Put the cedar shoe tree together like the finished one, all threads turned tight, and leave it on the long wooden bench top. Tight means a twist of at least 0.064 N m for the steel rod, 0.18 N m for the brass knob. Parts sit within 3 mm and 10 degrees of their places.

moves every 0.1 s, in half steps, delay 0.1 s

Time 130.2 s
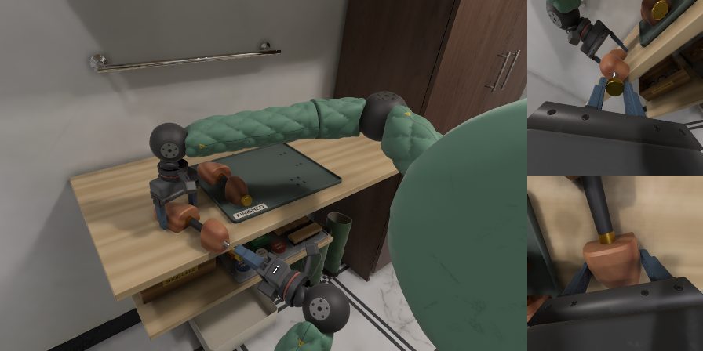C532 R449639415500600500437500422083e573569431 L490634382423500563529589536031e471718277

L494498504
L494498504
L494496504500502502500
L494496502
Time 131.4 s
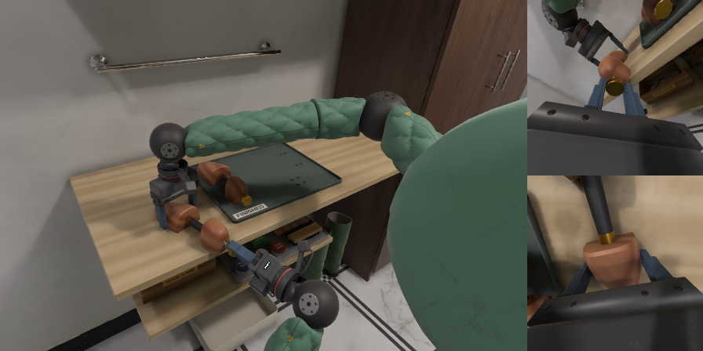C532 R449639415500600500437500422083e573569431 L486634385424499564529589535031e468717278

L494496502e490498508
L494498504e490498508
L494498504e492496506
L500498498
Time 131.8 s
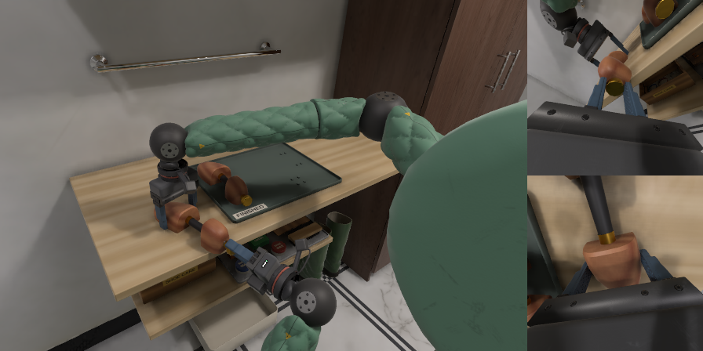C532 R449639415500600500437500422083e573570431 L485634386424500564529589535031e467717279

L502498496
hold
hold
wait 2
L500498498464500531490e478494516
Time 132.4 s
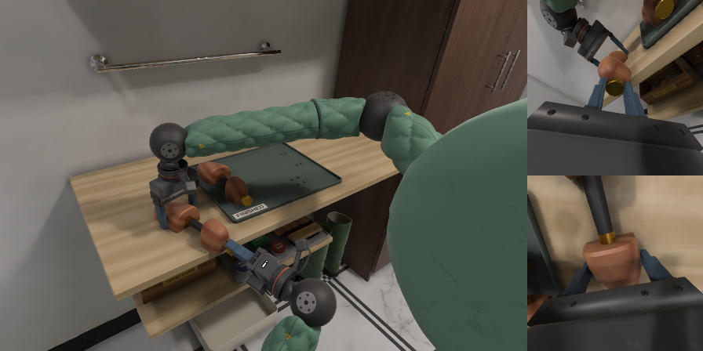C532 R449639415500600500437500422083e573569431 L485634385423499564529589535031e467717278

L500498500425500563500e454486529
L500498500407500579500e439478537
L500498500407500579500e435474539
L500498498407500581500e433472539
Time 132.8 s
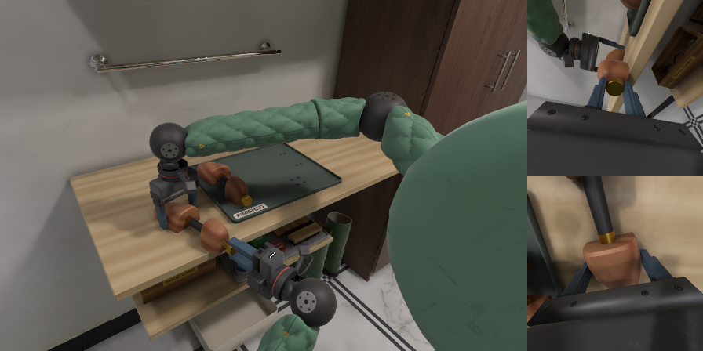C532 R449639415500600500437500422083e573570431 L485634386423500564496600495030e460715283

L500498498409500579500e435470539
L500498498407500579500e435466539
L500496498405500581500
L500496498409502579500e435462541
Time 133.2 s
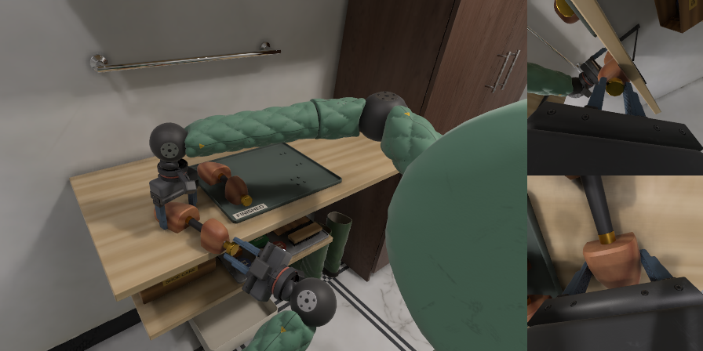C532 R449639415500600500437500422083e573569431 L485634385423501564448558437030e447709291

L500496498407502581500e431456545
L500496498407502579500e433452545
L500496500405502581500
L500496500407502579500e443450543
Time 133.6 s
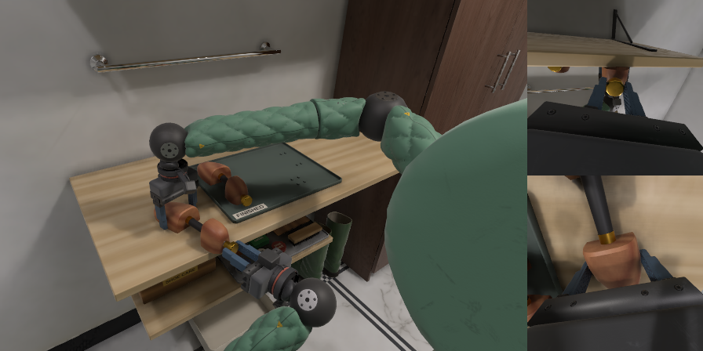C532 R449639414500600500437500422083e573569431 L485634385423501564438476425030e434700299

L500496500411500577500e462466527
L500496498413500575500e484486510
L500496498411500575500e496500498
L500494498409500577500e498500498
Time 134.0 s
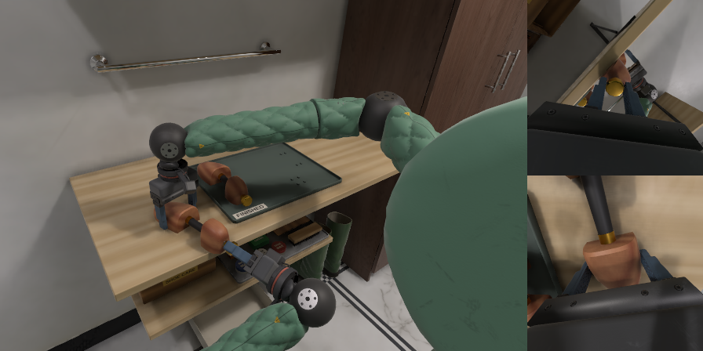C532 R449639415500600500437500422083e573569431 L484634385423500563471411464030e427693305

L502494500411500577500e498500498
L502496500411500575500e498500498
L502496500411500577500e496500498
L502496500411502577500e494498498
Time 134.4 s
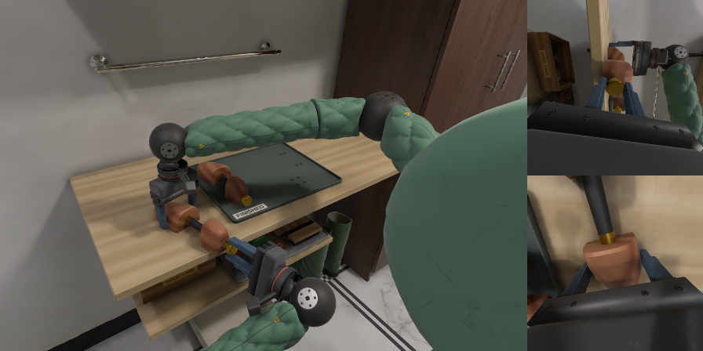C532 R449639415500600500437500422083e573569431 L484634385423500563522406527030e427693306

L502496500411502577500e494498498
L502496500411502577500e494498498
L502496500413502577500e494498496
L502496500411502577500e494498496
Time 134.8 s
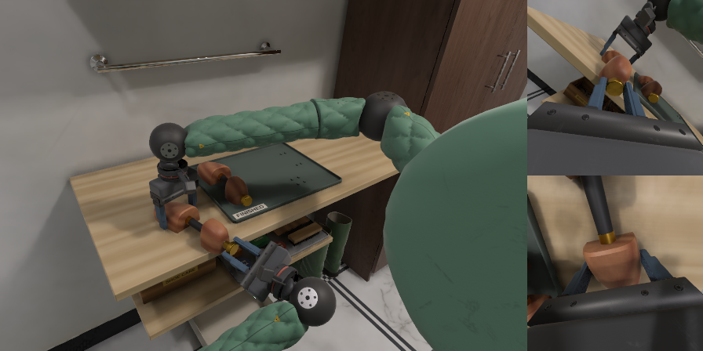C532 R449639415500600500437500422083e573569431 L484634385423500563559464572030e427693306

L502496502411502577500e494498498
L502498502425502565500e494498498
L502498500455502539500
hold
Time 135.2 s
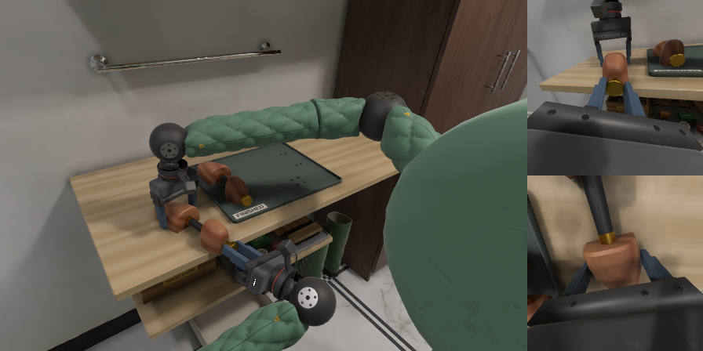C532 R449639415500600500437500422083e573570431 L485634385423500564558541571030e426693307

hold
L502498500500500500510
hold
hold
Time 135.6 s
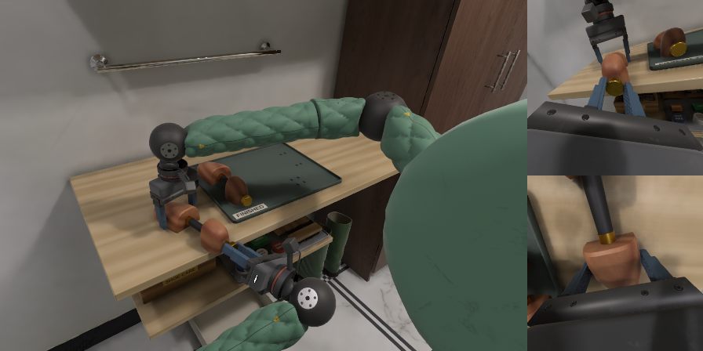C532 R449639415500600500437500422083e573569431 L485634385423499564555549567033e426692307

hold
L502496498502502498500
L500496498528502476500
L500498498563500447500
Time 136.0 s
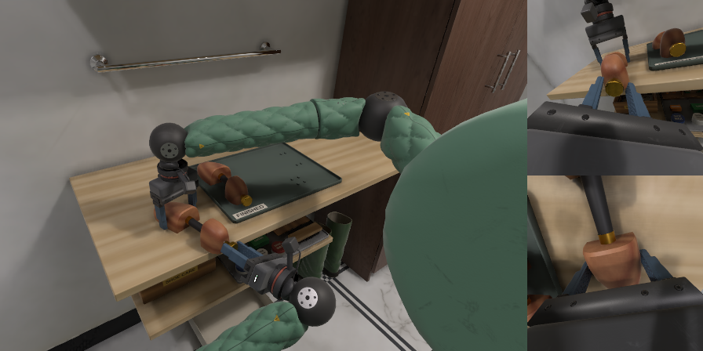C532 R449639414500600500437500422083e573569431 L485633386423500564557547568040e426693307

L502500496583500429500
L502498496589500425500e555548449
L502498498591500423500
L500500500589500425500e551538455
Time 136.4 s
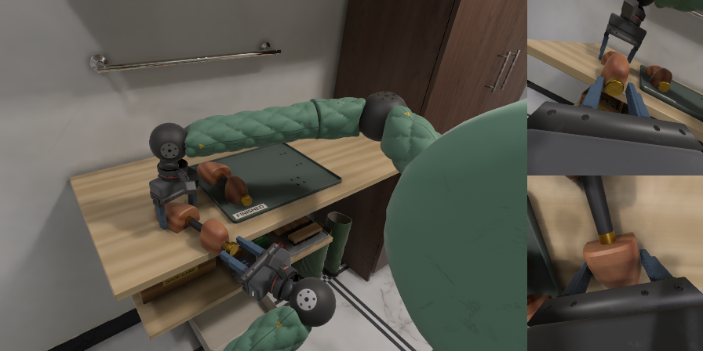C532 R449639414500600500437500422083e573569431 L485634385423500564562472574040e436702298

L500500498587500427500
L500498498589500425500e551532461
L502498498589502423500
L504498498589502423500e555528463
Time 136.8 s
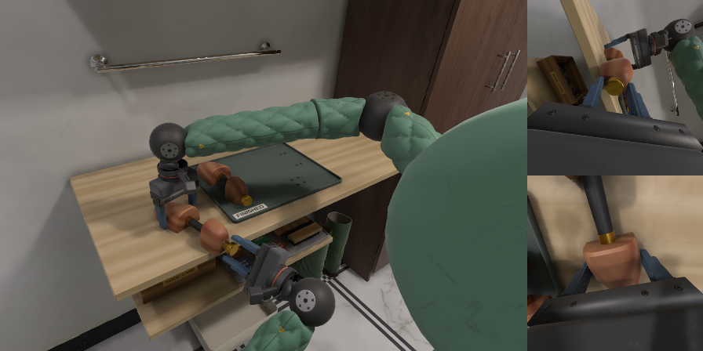C532 R449639414500600500437500422083e573569431 L484634385423500564529411535040e448710289

L502500498589500425500
L502498500589500427500e554522467
L502498500589500425500e554520469
L502496498589500423500
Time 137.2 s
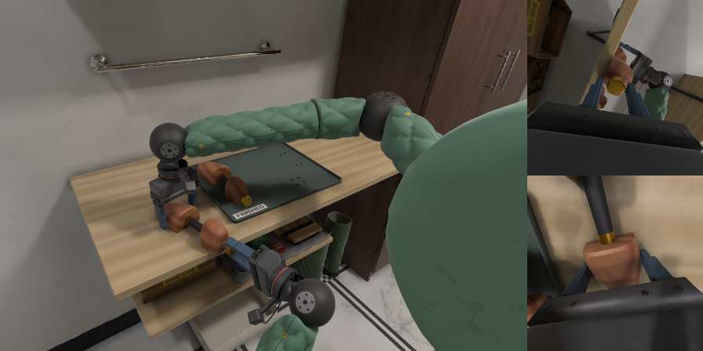C532 R449639414500600500437500422083e573570431 L485634386424499564478406473040e460715282

L502498498589500423500e556516471
L502498498589500425500
L500498500589500425500e550510473
L500498498589502425500
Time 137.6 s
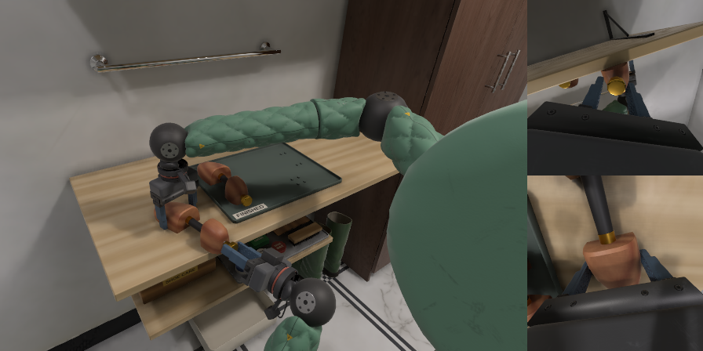C532 R449639414500600500437500422083e573570431 L485634386423500564441463429040e473719276

L502498498589502425500e550508477
L502496498589500423500
L500496498589500423500e552504483
L500496498589500423500
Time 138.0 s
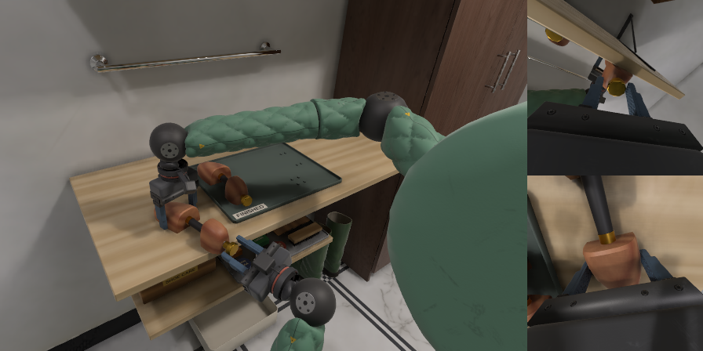C532 R449639414500600500437500422083e573570431 L485634386423500564442543431040e484721270

L500498498589502425500e546502479
L500498498589502423500e548502481
L498498498589500425500
L500498498589500423500e550498483
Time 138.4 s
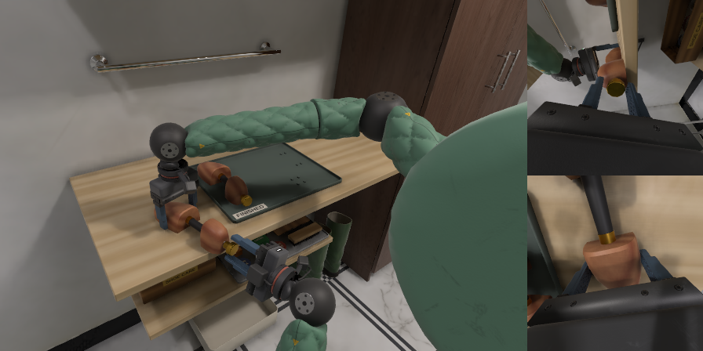C532 R449639415500600500437500422083e573570431 L485634386424500565481596478040e495721266

L502498496585500427500
L500498496583500431481e520498494
L500498498563500447500e500500502
L498498498530500474500
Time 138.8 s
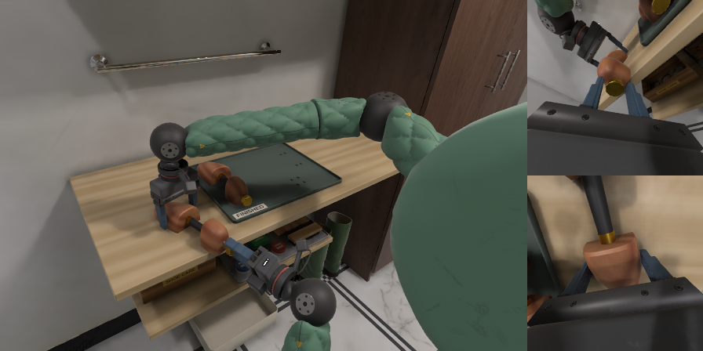C532 R449639415500600500437500422083e573570431 L485634386423499564529589536031e505721262

L498498498508500492500
hold
L500498500478500518500
L500498500443500547500e464502517
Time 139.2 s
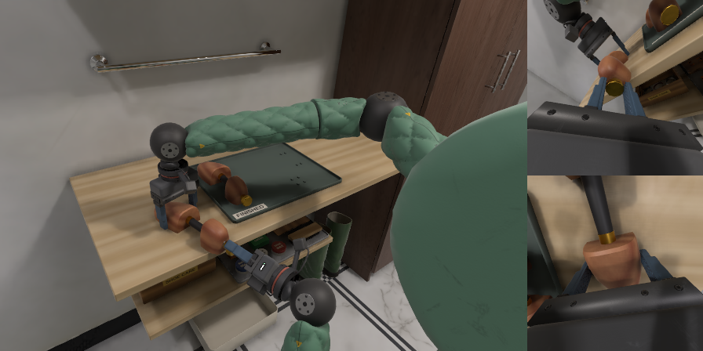C532 R449639415500600500437500422083e573570431 L485634386423499564534584541030e504721262

L498498498421500569500
L498498498413500575500e444502523
L498498498413500575500e444500527
L498496498413500575500
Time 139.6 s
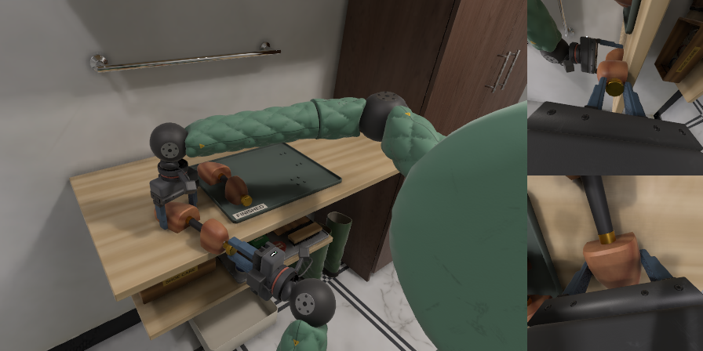C532 R449639415500600500437500422083e573570431 L485634386423500564489599487030e496721265

L498496498413500577500e440496527
L500496500411500579500
L500496500413500577500e436492529
L500494500413502577500
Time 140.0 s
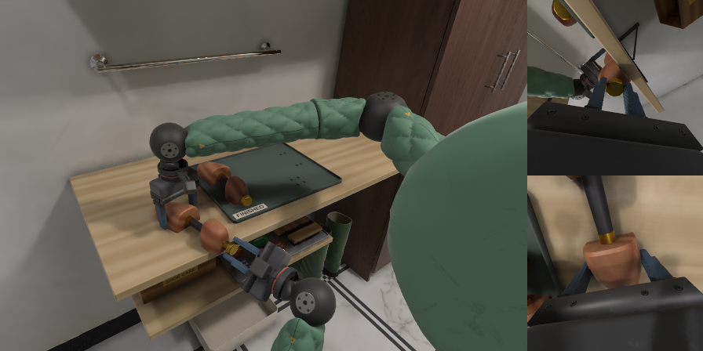C532 R449639415500600500437500422083e573570431 L485634386423500564447555435030e485721270

L500494500411502577500e432490529
L500496500413502577500
L500496500411502579500e432486533
L500496500413502577500
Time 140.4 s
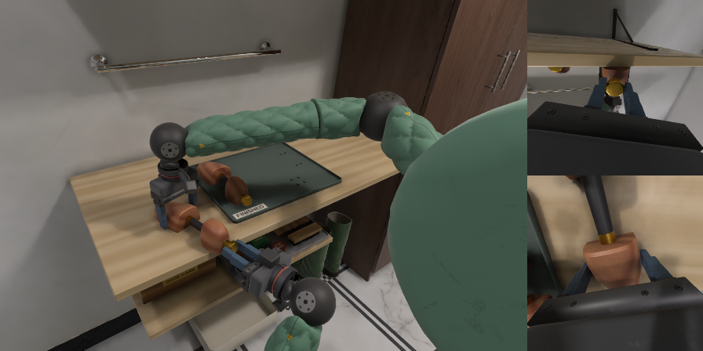C532 R449639415500600500438500422083e573569431 L485634386423500564438475425030e473719275

L500496500413502575500e435482535
L500496500411500577500
L500496500411500577500e435476537
L500496500413500575500
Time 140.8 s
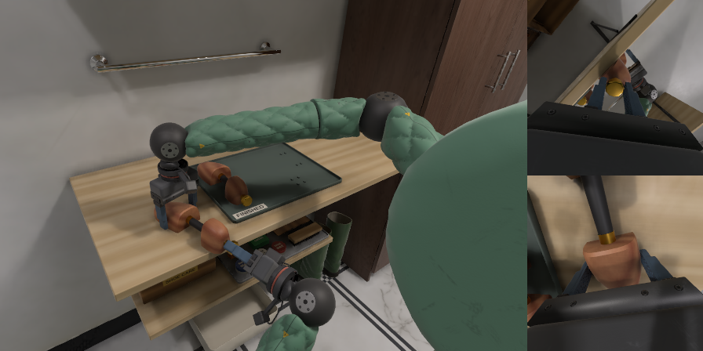C532 R449639415500600500438500422083e573570431 L485634386423500564470412464030e461715282

L500496500413500575500e435470539
L502496500411500577500
L502496500411500577500e433464541
L502498500413502577500
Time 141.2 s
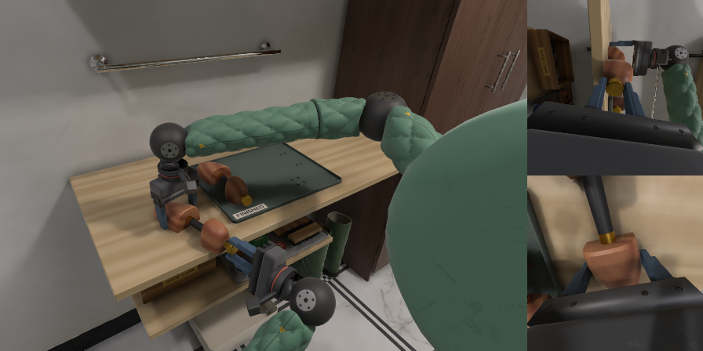C532 R449639415500600500438500421083e573570431 L484634385423500564521406526030e449710289

R500498498 L500498500413502577500e433460539
L500498500411502577500
L500498500411500577500e435454543
L500500500411500577500
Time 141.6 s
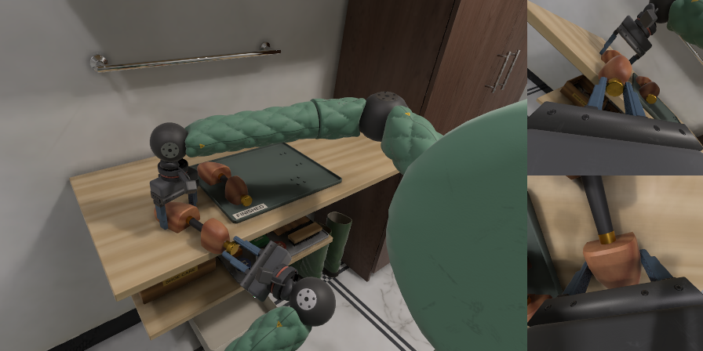C532 R449639415500600500438500422083e573570431 L485634386423500564559460570030e437702297

L500500500411502577500
L500500500413500575500e458462529
L500500500431500557500e476480516
L500500500466500527500
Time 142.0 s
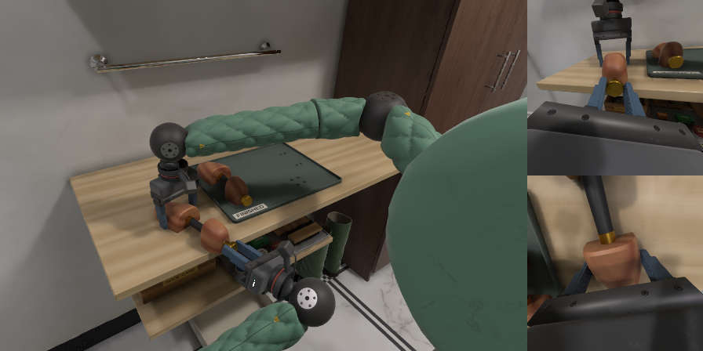C532 R449639415500600500437500422083e573569431 L485634386423499564559540571030e426693306

hold
hold
L500498498500500500500
hold
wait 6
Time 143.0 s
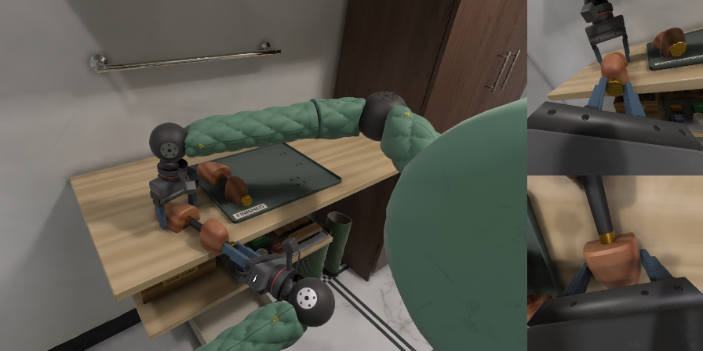C532 R449639415500600500437500422083e573569431 L484634386423499564556549567030e425692307

L502498498500500500510
hold
hold
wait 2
L500498500526500478500
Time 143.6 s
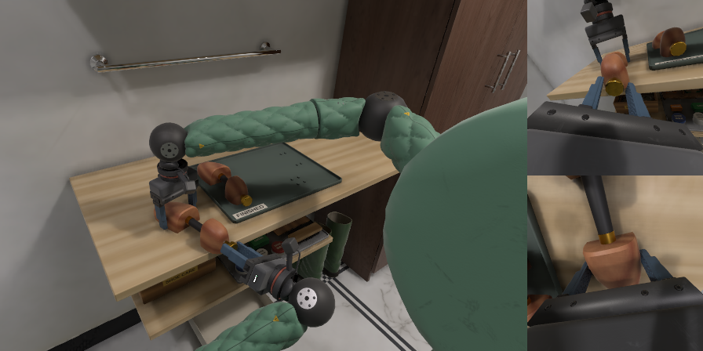C532 R449639415500600500437500422083e573569431 L484634386423499564556549567040e425692307

L500498500559500449500
L502500498581502429500e551550453
L502498498589500423500
L502498498589500425500e553544455
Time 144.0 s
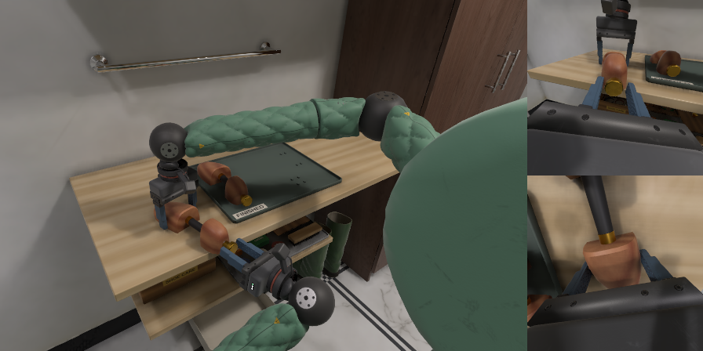C532 R449639415500600500437500422083e573569431 L484634386423500564564505576040e432699301

L502498498587500427500
L502498498589500425500e553536457
L502498498589500425500
L502498498589500425500
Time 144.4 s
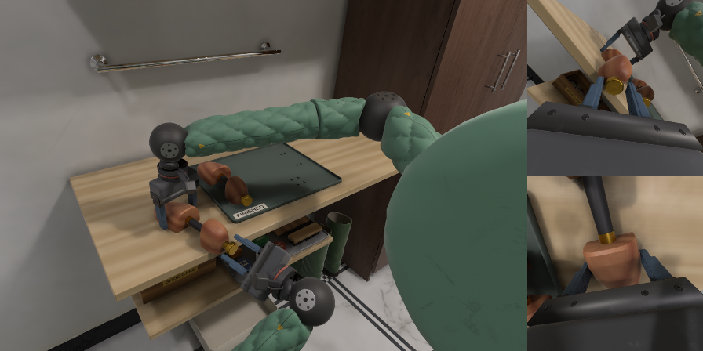C532 R449639415500600500437500422083e573569431 L484634386423500564546431555040e444707292

L502498498589500425500e555530463
L500498498591500423500
L500496500589500425500e552522467
L502498498589502423500
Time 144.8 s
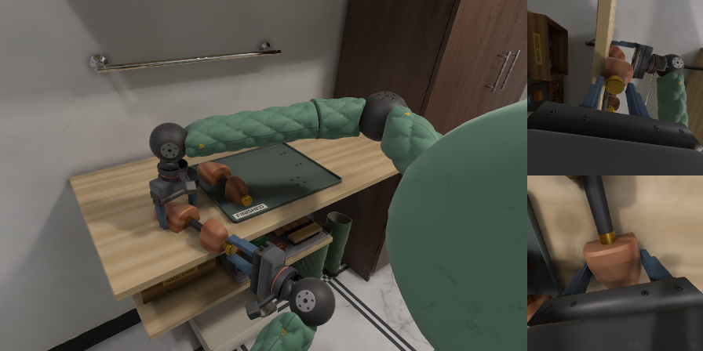C532 R449639415500600500437500422083e573570431 L484634386423500564499400498040e456714284

L502496498587502425500e552518471
L502498498589500423500
L500496498587500425500e552514475
L502498498589500425500
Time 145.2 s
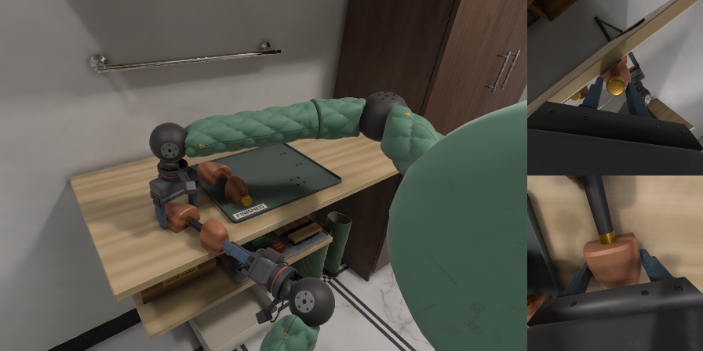C532 R449639415500600500437500422083e573570431 L484634386423500564451434442040e469718278

L500498498587500427500e548510473
L500498498587500425500
L500498498589500423500e550506477
L502498498589500425500
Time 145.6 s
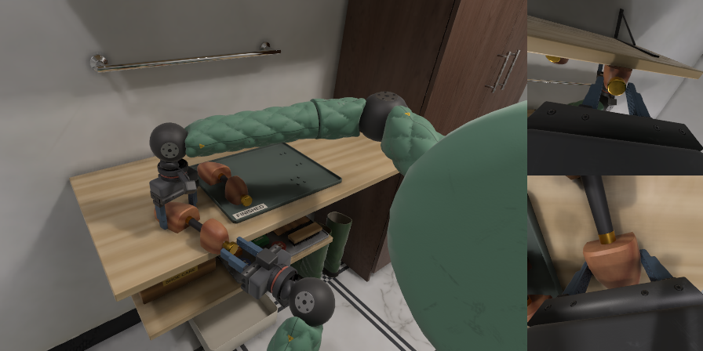C532 R449639415500600500437500422083e573570431 L484634386423500564436512424040e481720272

L500498498589500425500e548504479
L500498498587500425500
L500498498589502423500e548502481
L500498498589500425500
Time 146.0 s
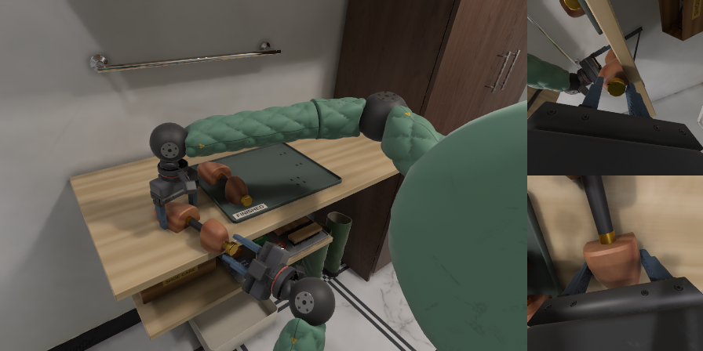C532 R449639415500600500437500422083e573570431 L485634386423500564462581455040e492721267

L500498498591500425500e546498483
L500498498587500427500
L500498498583502429500e522498492
L500498498563500445481e502500502
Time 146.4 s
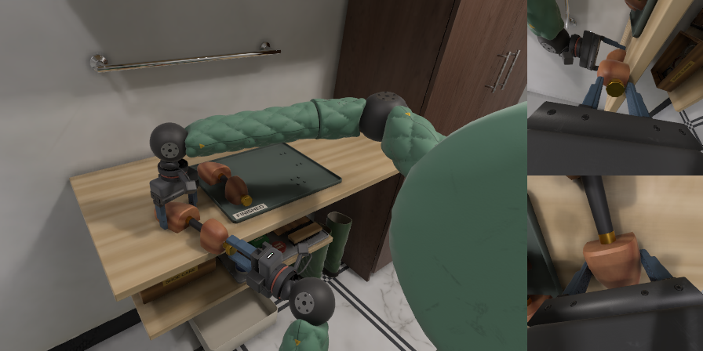C532 R449639415500600500437500422083e573570431 L484634386423499564512598516040e503721263

L500498498532500472500
hold
L500498498
hold
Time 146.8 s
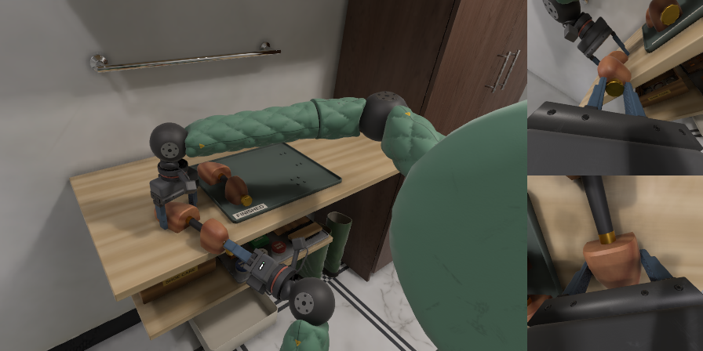C532 R449639415500600500437500422083e573570431 L485634386423500564535584542031e504720262

hold
L500498498482500516500
L500498498447500545500e468502516
L500498498423500567500e450502523
L500498498413500575500
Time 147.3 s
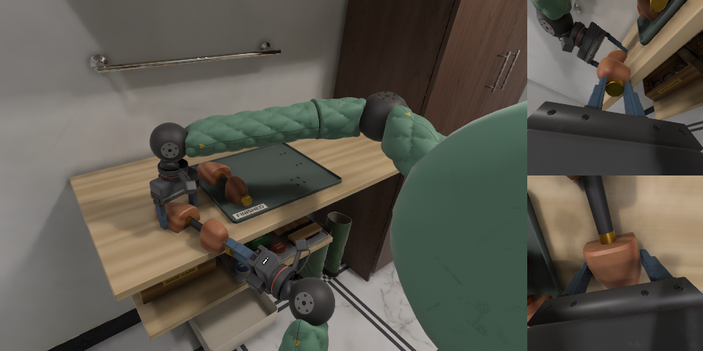C532 R449639415500600500437500422083e573570431 L485634386423500564517597520031e501721263

L500496498413500575500e442500525
L500496498415500575500
L500496498415500577500e438496525
L500496498413500579500e436496527
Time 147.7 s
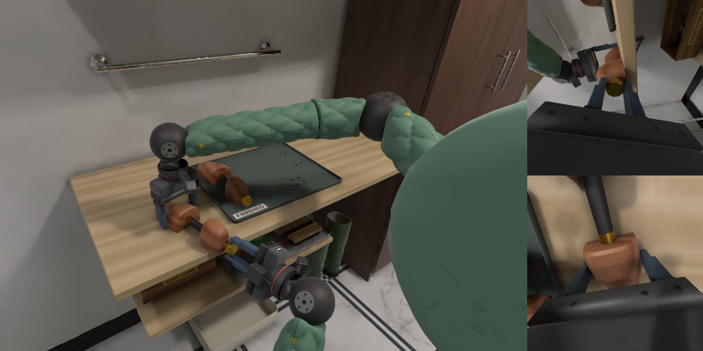C532 R449639415500600499437500422083e573570431 L485634386423501564467585459031e491721268

L500494498413500577500
L500494498411502577500e438492529
L500496498413502577500
L500496498411502577500e432486531
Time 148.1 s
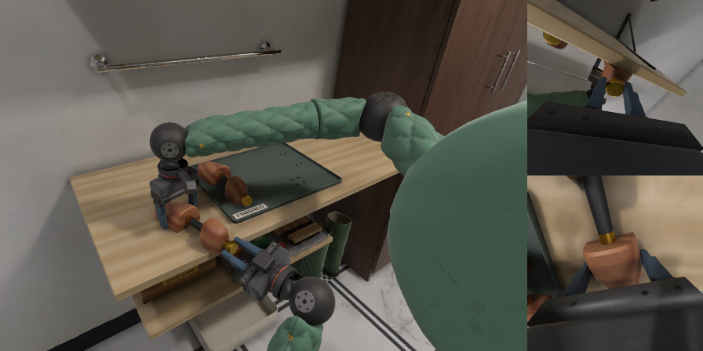C532 R449639415500600499437499422083e573570431 L484634386423500564437518424031e479720273

L502496500413502575500
L502496500413502575500e436484533
L502498500413502577500
L502496500413502575500e436480533
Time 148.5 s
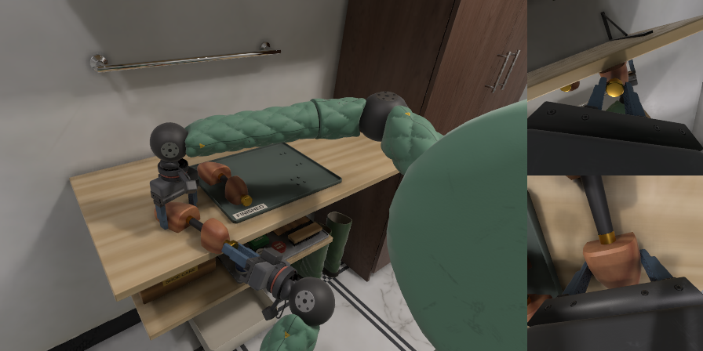C532 R449639415500600500438500422083e573570431 L484634386423500564449440439031e467717279

L502496500411500577500
L500496500413500577500e437474537
L502496498411500577500e433472539
L502496500413500577500
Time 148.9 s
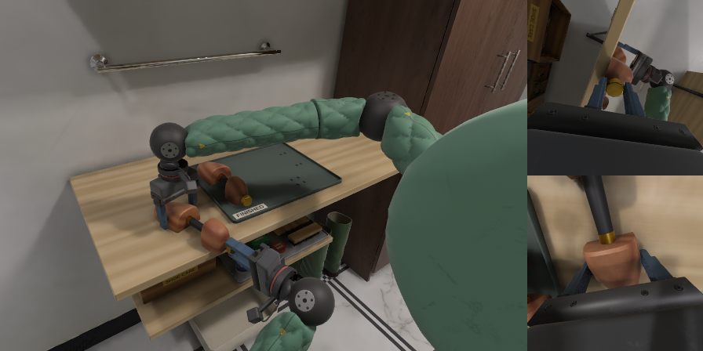C532 R449639415500600500438500421083e573570431 L484634386423500564493401492031e455713285

L502496500411500577500e435466539
L502496500413500577500
L502498500413502577500e433460539
L502498500415502575500
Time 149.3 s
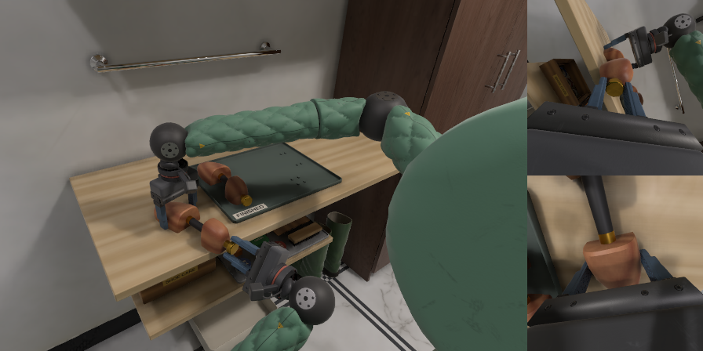C532 R449639415500600500438500421083e573569431 L484634386423500564542426552031e443706294

L500498500413502577500e435454541
L500500500413502577500
L500500500411500575500e439448543
L500500500411500575500e460462529
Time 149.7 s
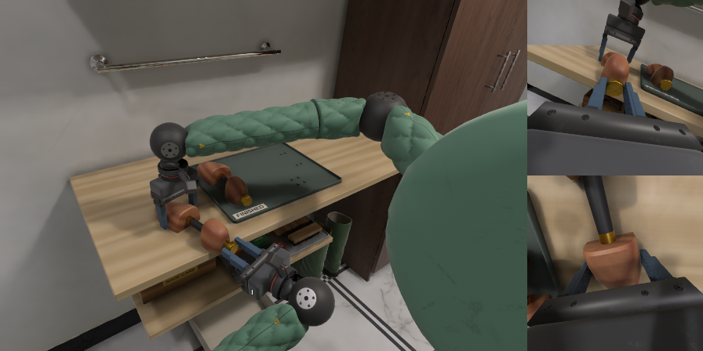C532 R449639415500600500438500422083e573570431 L484634386423499564564498577031e430697302

L500500498427500561500e480482512
L500500498464500529500
hold
hold
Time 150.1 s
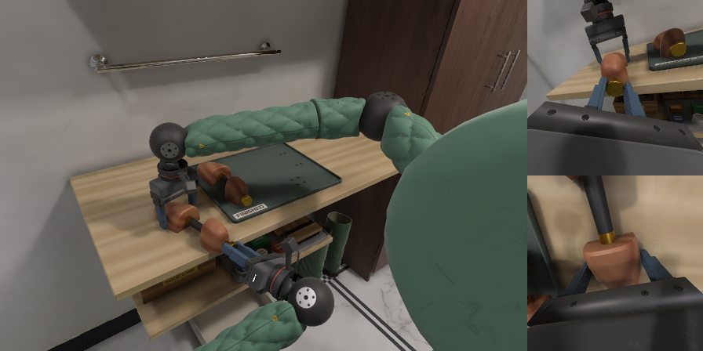C532 R449639415500600500437500422083e573570431 L484634386423499564556549567031e425692307

L500498498500500500500
hold
hold
hold
L500498498500500500500
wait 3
L502498498500500500510
hold
